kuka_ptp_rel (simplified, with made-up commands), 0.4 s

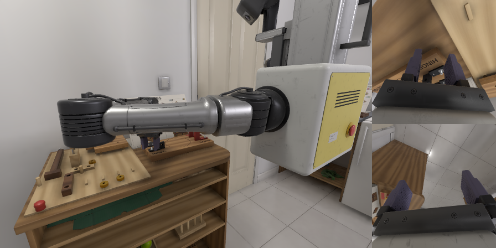R joints 118 75 -94 118 -71 107 -78, 388 -384 269, 0 0 -100, -82 -57 0, 94. L joints 96 77 -99 122 90 -87 0, 406 381 92, 0 0 -100, 71 70 0, 44. Torso joints 269. Base. Camera -252 589 367, 83 -49 -26, -51 -86 -2

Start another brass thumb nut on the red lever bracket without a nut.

L: PTP_REL {A1 -3.14, A2 12.82, A3 1.08, A4 -2.92, A5 -1.73, A6 1.28, A7 20.80}
